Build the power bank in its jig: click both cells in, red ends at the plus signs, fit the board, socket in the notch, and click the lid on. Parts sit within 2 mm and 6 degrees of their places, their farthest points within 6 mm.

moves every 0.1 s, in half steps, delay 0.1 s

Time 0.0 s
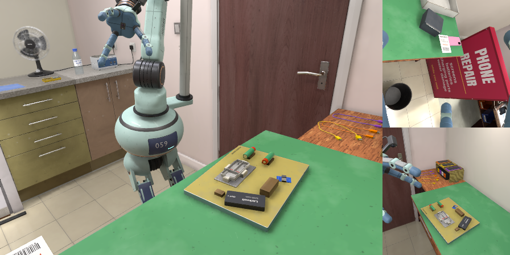C524 R452517431500550413405472484142t500418647i571541647m429541647e466473571

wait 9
Rt500501500i499500500m501500500
R505504497501500496500t500512500i490494500m510494500
R510510495503500492500
R520520490506500487500t500511499i491495499m509495499
R532528488510502482500t500507499i491495499m509495499
R546538484514502477500t500506500i490495500m510495500
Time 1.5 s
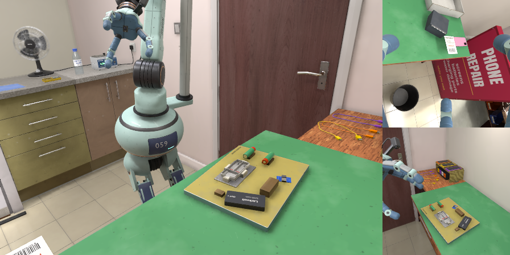C524 R455521430503553415403480484122t500431647i560535647m440535647e464472569

R554548483518504472500t500505500i490494500m510494500
R566556485522504467500t500506500i489494500m511494500
R577562486524506466500t500507500i490494500m510494500
R587568492527508465500t500508500i496497500m504497500
R598576497531510464500t500508500i496497500m504497500
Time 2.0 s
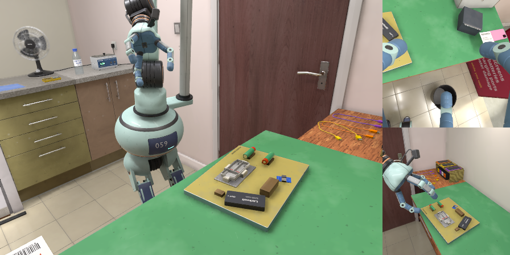C524 R473536426516566426401510488093t500441646i545526647m455526647e456468557

R604580506535512465500t500508500
R609584514536514468500t500499500i496498500m504498500
R610582525537516472500t500508500i484491498m516491498
R609582533536516474500t500502500i497499500m503499500
R604578542534516480500t500515498i487492497m513492497
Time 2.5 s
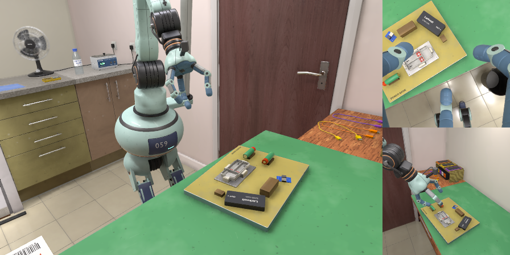C524 R501558430528580447408538510073t500450647i536521646m464521646e454465535

R598576548533518484500t500501500i507504501m493504501
R590572554532518488500
R581564555529516491500
R571558554525514494500
R559550550521512494500
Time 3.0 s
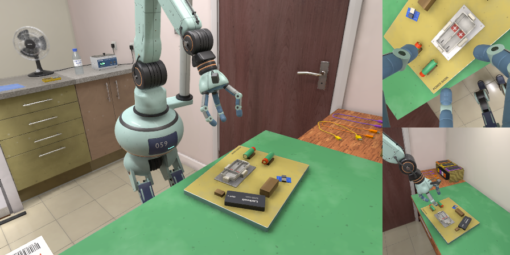C524 R526578445530589467416542536077t500453647i540523647m460523647e462467519

R547542543516512497500i501501500m499501500
R535532535513508498500
R525522525509506499500
R514512515506504500500
R506506508
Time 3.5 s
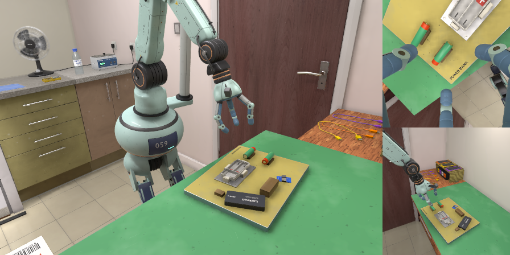C524 R535587454529592475420538547079t500452647i541524647m459524647e470470512

hold
hold
hold
R504508499502500501500t500509494i490494490m510494490
R508518501506502502500t500512490
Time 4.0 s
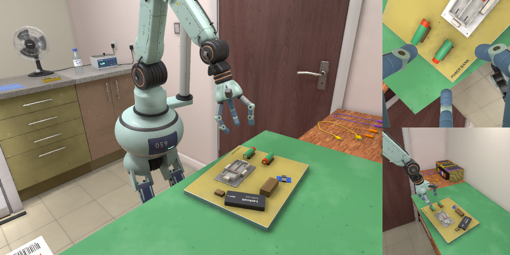C524 R536588455529593476421537549079t500452647i541524647m459524647e471470512

R516534501509502503500t500512489i489493487m511493487
R520548503514502503500t500512492i493496495m507496495
R525558502518504504500t500508499i494497500m506497500
R527562503519506506500t500497502i497498498m503498498
R527560503517504506500t500501498
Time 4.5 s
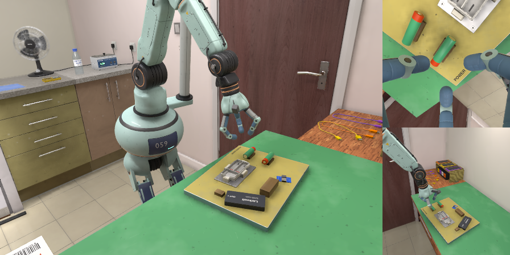C524 R541600456525596487421528555045t500471636i527515636m473515636e480475504

R522554503515504505500t500498496i500500497m500500497
R516540501511504504500t500503496i499500499m501500499
R510524501508502503500t500503499
R504512501t500504499i493496497m507496497
Rt500509496i485491492m515491492
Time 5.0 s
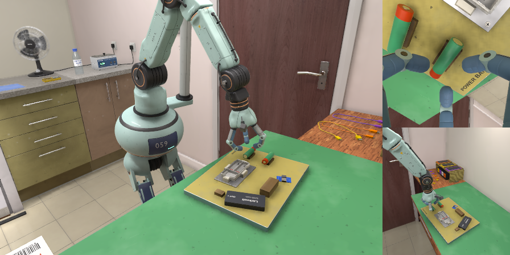C524 R546611457520598497422518560042t500471633i525514633m475514633e490483495

R500500500t500501500i501500500m499500500
hold
Rt500496502i508505504m492505504
R500504500
R498510499
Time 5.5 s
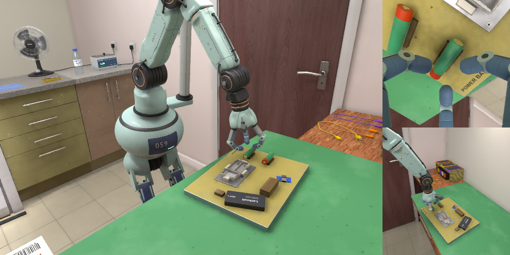C524 R546612457520598497422518560038t500473633i523513632m477513632e490483494

R498516499
R500520500t500507500i496498500m504498500
R500518500t500506500
R500512500t500505500
R500506500t500503500i496498500m504498500
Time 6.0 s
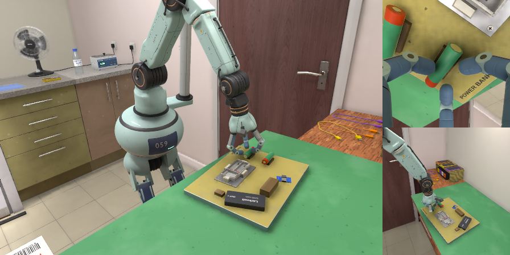C524 R546616457520598497422518560031t500477632i521512632m479512632e492485493

Ri496498500m504498500
Rt500499500i496498500m504498500
Rt500497500i496497500m504497500
Ri496497500m504497500
hold
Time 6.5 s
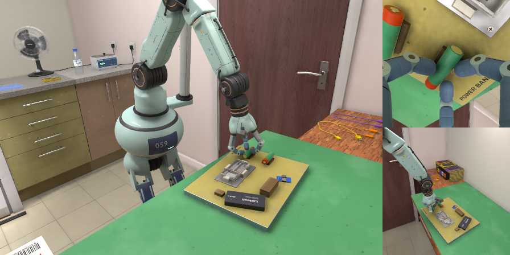C524 R546616457520598497422518560024t500477633i516509632m484509632e492486492

Ri496498500m504498500
Ri496498500m504498500
Ri496498500m504498500
Ri496497500m502499500
Rt500503500i500499500m500499500
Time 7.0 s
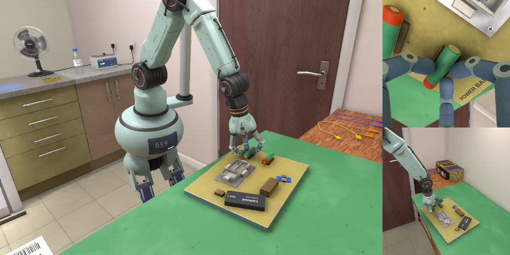C524 R546616457520598497422518560017t500476633i511507633m489507633e492486492

Rt500505499i498498498m502498498
Rt500507498i495497496m505497496
Rt500507497i494495495m506495495
hold
Rt500508496i495494496m505495497
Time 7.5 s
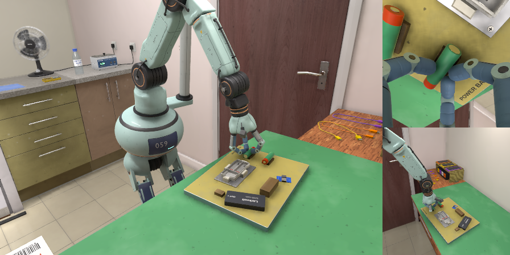C524 R546616457520598497422518560013t500478633i508507632m492507631e492486492

Rm503495498
R500492500
R500482500m504495497
R501470498498496499500
R499462497496490501500
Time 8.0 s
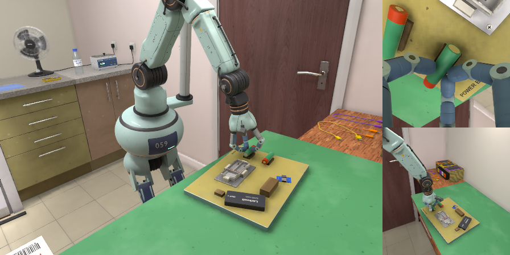C524 R546614457520598497422518559011t500478634i507507631m493506631e491485493

R497462495490478499500
R497472490484468497500
R494486485479458499500
R493496483474448502500
R494500481472438503500
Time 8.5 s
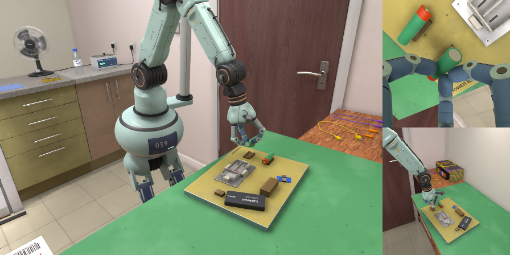C524 R545606454523597490409525531009t500479633i506508631m494502629e487480497

R493500477468430506500
R491500476465424509500
R492500474462418512500
R491500471462414519500
R489500469463412523500
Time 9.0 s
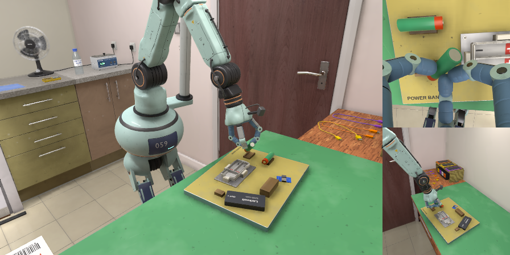C524 R543606447527593477411516457009t500479633i506508631m494502629e485480498

R490500467463408528500
R489500469466408531500
R491500470472410533500
R491500470476412534500
R491500470478414535500t500508496i495493496m504499498
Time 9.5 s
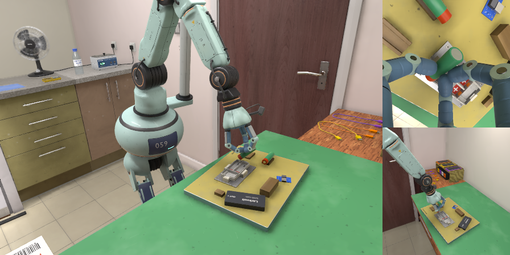C524 R541607438525593471476477406006t500481632i506506631m494502629e486481495

R493500470482418534500t500504499m505500499
R494500475487424533500
R493498477492430531500t500502503i498498502m502502503
R494498479495440526500t500502503m502502503
R496502482497450522500t500503502
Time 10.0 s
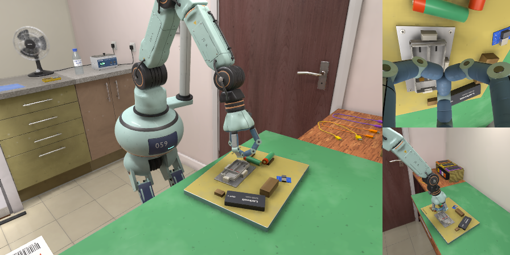C524 R538606431517595474552469420001t500487631i506504633m494500631e487483492

R498502489497468514500t500505500
Rt500505500
R500500500t500506499
Rt500504499i497499498
R501500503501504498500t500503497i494497496m505498496
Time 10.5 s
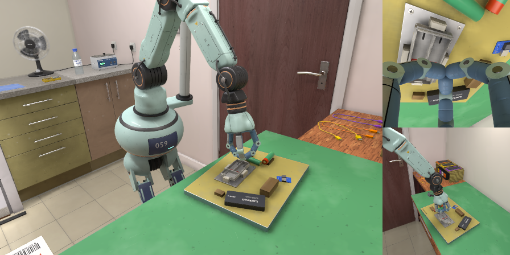C524 R538607429513596476568473432000t500491634i507504634m494503634e488485490

R501500504502512494500
R504500508502528488500
R506500513505546480500t500503498
R511502518510562476500i495497496
R513506523517576474500
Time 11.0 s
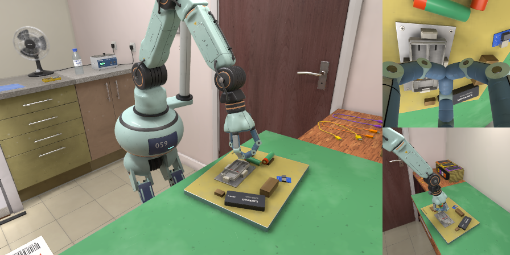C524 R539607431518595474545469416000t500491633i506503634m494503633e487484491

R514510526525588477500t500503498i496498496m503498497
R516510527530594481500t500500499i500500498m499500498
R517510525532594488500t500492500i509505499m490505499
R515510524535592495500t500487500i514508499m485508500
R514508520535582503500t500491500i510506500m490506501
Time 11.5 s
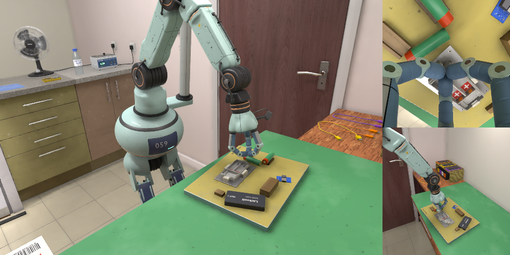C524 R543609439515598484461491408007t500487633i510505633m490505632e490485491

R513508517531572508500t500487501i513507500m488508500
R510506514524556510500m492505500
R508504509516536508500i506504500
R504502506509520505500t500498499i502502500m498502500
R502500501503508503500
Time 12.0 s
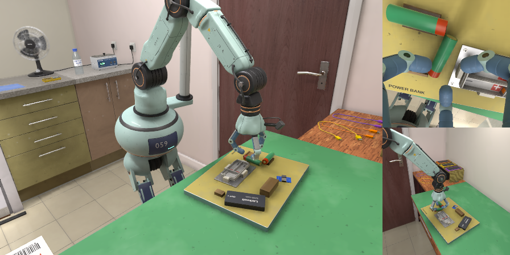C524 R545611443504600502420505440040t500472634i524514633m476513633e495491487

R500500500t500500499
hold
hold
R500504500498494499500
R500510500496490499500
R500518500494486500500
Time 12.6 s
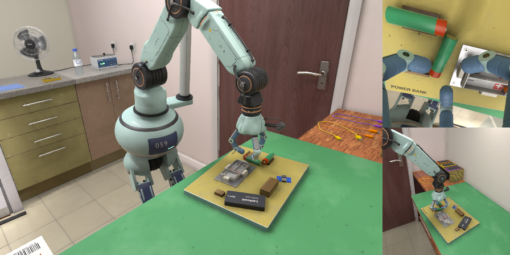C524 R545611443503600502419504441040t500472633i524514633m476514633e496491487

R500522500494484500500
R500522500496488499500
R500522500t500505500i496497500m504497500
R500518500
R500512500t500505500i496498500m504497500
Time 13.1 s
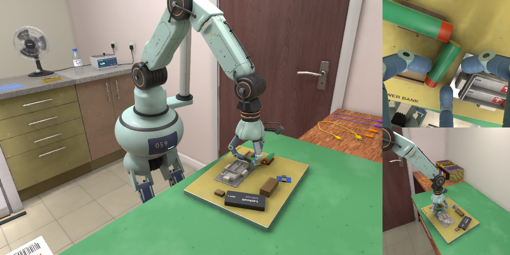C524 R546617443504600499426502432039t500473633i524514633m476514633e497493486

Rt500503500i495498500m504498500
Rt500503500i495498500m504498500
Ri496497500m504498500
Rt500503500i496497500m504497500
Rt500498500i496497500m505497500
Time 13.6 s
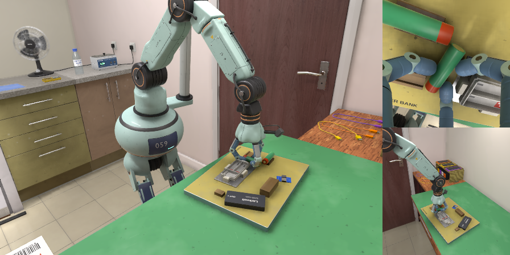C524 R546618443504600499426502432025t500479633i517510633m482510633e498494485

Ri495497500
Ri495497499m505497499
R500502500i495497499m505497499
Ri495497499m505497499
Ri495497500m505497500
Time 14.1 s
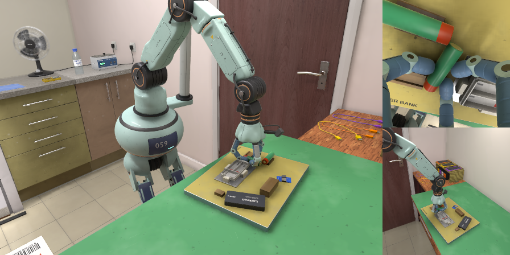C524 R545618443504600499426502432019t500476633i512507633m488508633e498494485

Ri495497500m505497500
Ri495497499m505497499
Ri499499499m505496499
Rt500504499i498498498m502498498
Rt500506498i496497497m503496497
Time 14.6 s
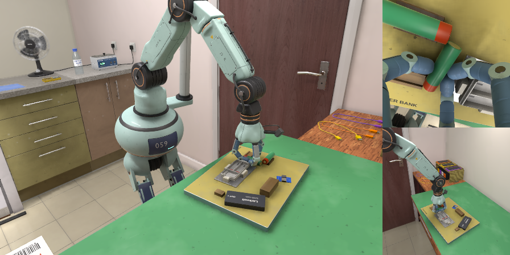C524 R545618443504600499426502432014t500475633i508506634m492506634e498494485

R500500500t500508496i493495494m506495494
R500492500499498502500t500509496i492494494m507494494
R499484497498494499500t500508496
R497472495493482496500
R492464491487470494500i494494494
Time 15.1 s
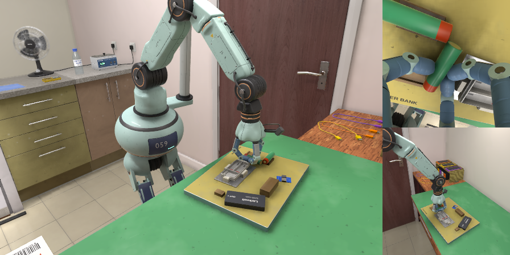C524 R545617443504600498428502431012t500477633i507506633m493506633e497493486

R489464488484454492500
R489472483479440493500
R486484478477428494500
R484494478475422498500
R483498475477416501500
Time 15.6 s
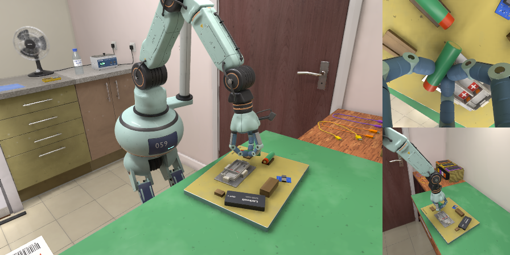C524 R543609439515598486468492406011t500477633i507506633m493506633e490486490

R484500473479412506500
R484500471482414509500
R486500474486418510500
R489500477492426510500
R490502480495438509500
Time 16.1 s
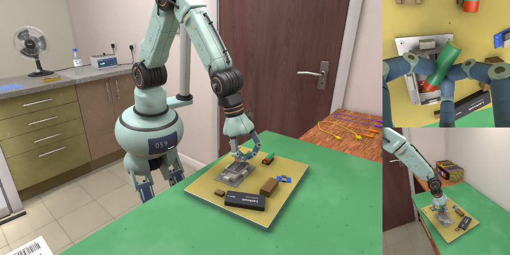C524 R539609432523596484544475414011t500477633i507506633m493506633e486485488

R492502485497450508500
R493504489500464506500
R497506495501480503500
R499508497500492500500
hold
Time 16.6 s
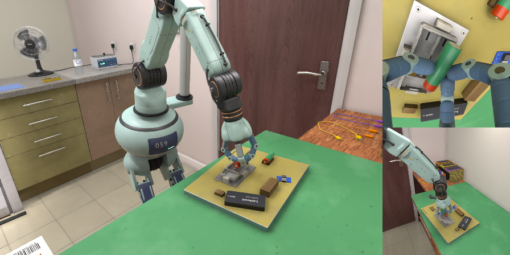C524 R537610428522597492576477439011t500477633i507506633m493506633e486488484

hold
hold
R500500500497500501500
R501502498497500503500
R501506498497500503500
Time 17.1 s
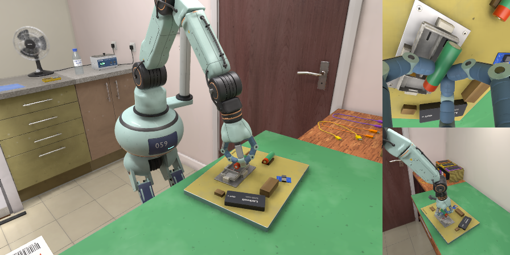C524 R537610428522597491576477440011t500477633i507506633m493506633e487488484

R501508498497500503500
R500508500
R500508500
R500508500
hold
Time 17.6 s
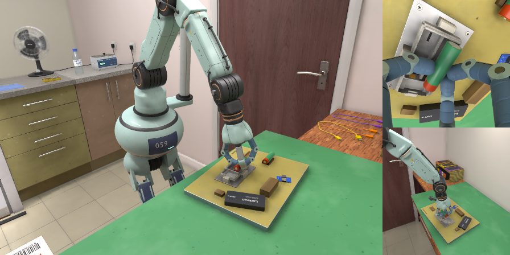C524 R537612428520597489577477440011t500477633i507506633m493506633e488489483

hold
Rt500506498i495496496m505495496
R500500500t500502499i498498498m502498498
R500498500t500499500i501501500m499501500
Rt500497500i503502500m497502500
R500494500t500495500i505503500m495502500
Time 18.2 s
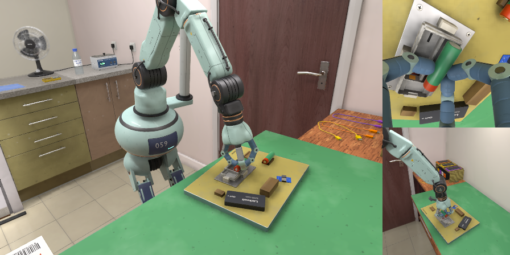C524 R537613428520597489577477440012t500476633i507506633m493506633e488489483

R499490502t500487501i517508499m481509499
R499486504503500505500t500492500i515507500m484507500
R496486507505498510500t500499500m488505500
R490492509509498516500t500506499m496502500
R487498513512498521500m499500500
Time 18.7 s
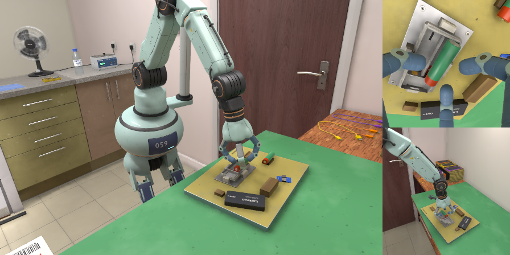C524 R536610429517598491578481440042t500466633i522514633m476514633e488488484

R487500513509498522500
R488500511508500520500
R494504506507500511500
R497508503503500505500
R497514501
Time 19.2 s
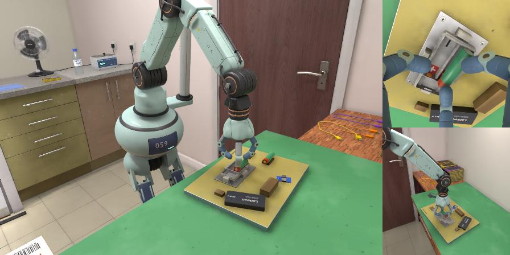C524 R533610432500600500580499440040t500472633i524514633m476514633e490491483

R500520500
R500526500i501500500
R500528500
R497524501
R497526501i501501503m500502503
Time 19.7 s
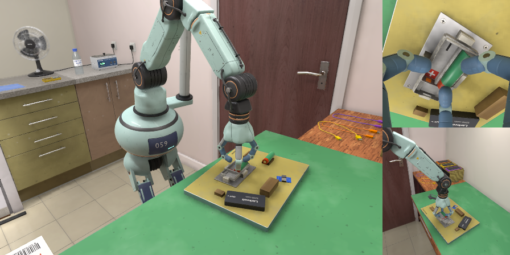C524 R533613431500600499580499440039t500472633i524513630m476513631e492492482

hold
Ri500501505m500503505
Ri500501506
Ri500502506m500504506
R497522503i500502507
R497516503m499504506
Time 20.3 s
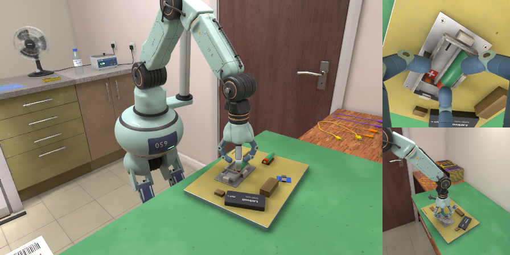C524 R533613431501600498580498440039t500472633i524513630m476513631e491492482

R499506502m499504506
R505494504502500501500m499504505
R515482507499500497500i502502504
R537480517494500494500
R557486526489500490500i500499498m500499498
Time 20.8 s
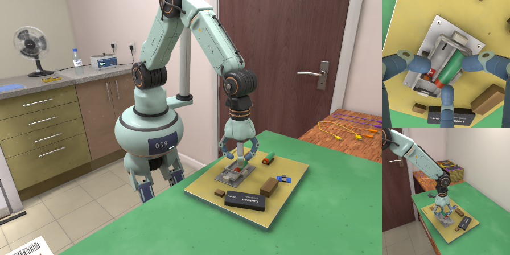C524 R535610433502600498580497440042t500472633i525515637m475517637e491491484

R574494531487500487500i499499496m501497496
R585500535490500486500
R584508533495500490500
R574512530498502493500
R558510522
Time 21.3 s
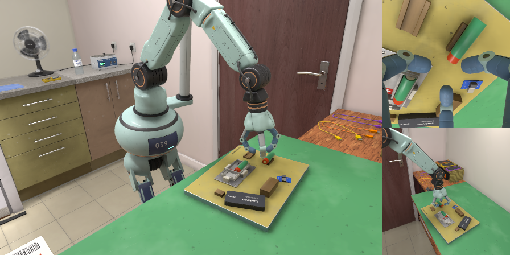C524 R556609441512599489579484441040t500472633i524514633m476514633e497490489

R537508515
R516504508
hold
R500502500
hold
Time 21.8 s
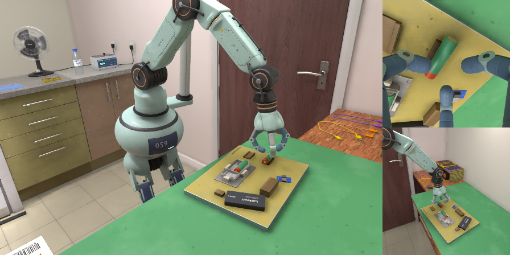C524 R563611444513599489578483440040t500472633i524514633m476514633e501493490

hold
hold
R498504499501500498500
R500510500
R500516500
R502520501499500497500t500505500i496497500m504497500
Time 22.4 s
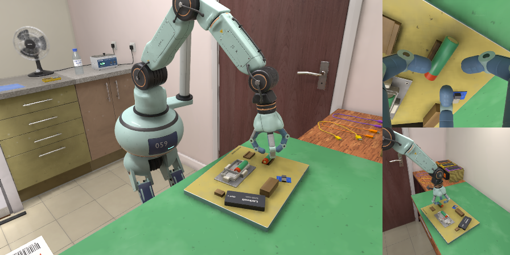C524 R563612444514599490578483440040t500472633i524514633m476514633e501493490

R501518498
R500514500500500500500t500505500i496497500m504497500
Rt500503500i495497500m505497500
Rt500499500i495497500m505498500
Rt500498500i495497500m505498500
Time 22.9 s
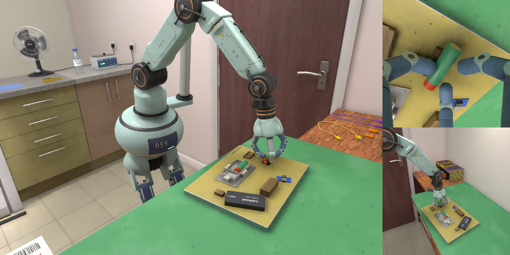C524 R563616444514598489578482440029t500477633i519511633m481511633e503495489

Ri495497500m505497500
Ri495497500m505497500
Rt500499500i495497500m505497500
Ri495497500m505497500
Ri495497500m505497500
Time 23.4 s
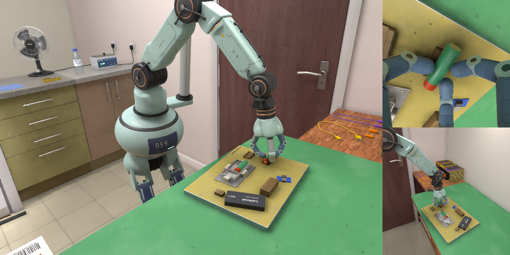C524 R563616444514598489578482440019t500475633i512507633m488507633e503495489

Ri495497500m505497500
Ri495497499m505497499
Rt500504500i499499499m501499499
Rt500506498i497498496m503498496
Rt500507498i496497496m504497496
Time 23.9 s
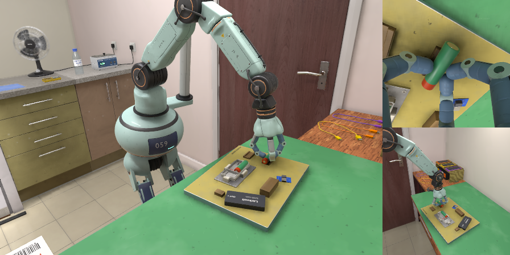C524 R563616444514598489578482440012t500475633i507505634m493505634e503495489

Ri495496496m505496496
Rt500506497i495495495m505496495
R498492499t500507497i494495495m506495495
R493482496498500499500
R476470490495500496500t500507496i493494494m507495494
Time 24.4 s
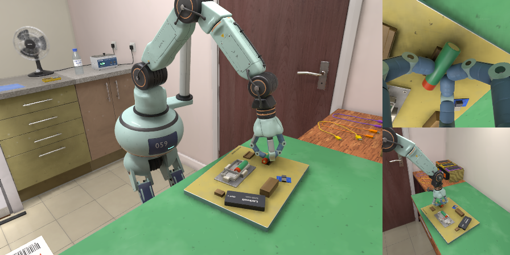C524 R563615444514598489578482440012t500476633i507506633m493506633e502495489

R457462483494500494500
R438466477494500494500
R424476470493500496500
R416488467
R418498468500500500500
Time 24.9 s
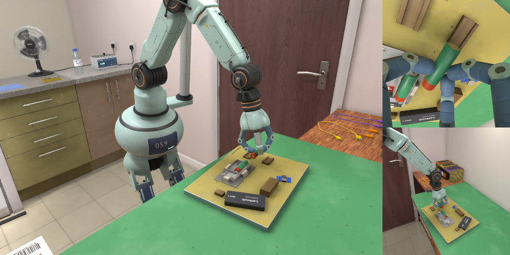C524 R550607438519597484577475441012t500476633i507506633m493506633e492486491

R430508470504500501500
R445512475
R467514487503500503500
R483512494
R495508496
